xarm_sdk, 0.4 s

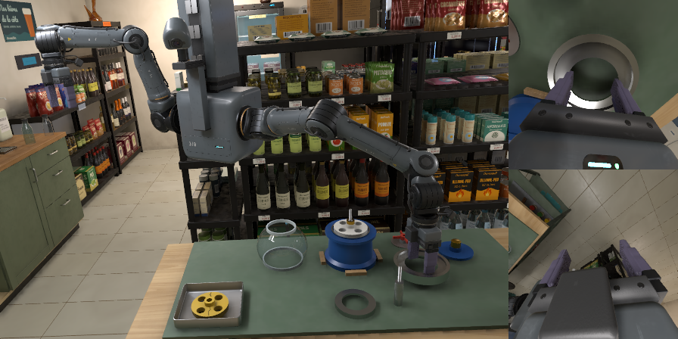R 428 -346 509, 0 0 -100, 0 -100 0, 94. L 209 826 55, 0 0 -100, 75 66 0, 70. Base. Camera 1256 967 716, -79 -51 -34, -52 85 -7
right.set_servo_cartesian([428.4, -345.5, 508.8, 180.0, -0.1, 0.0])
right.set_gripper_position(850)
left.set_servo_cartesian([209.1, 826.3, 54.5, -179.9, -0.2, 131.1])
left.set_gripper_position(635)
base.move(0.0, 0.0, 0.0)

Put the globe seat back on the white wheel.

right.set_servo_cartesian([428.3, -345.2, 508.7, 180.0, -0.1, 0.0])
left.set_servo_cartesian([210.0, 818.7, 138.3, -179.8, -0.2, 131.0])
left.set_gripper_position(679)
base.move(0.0, 0.1, 0.0)
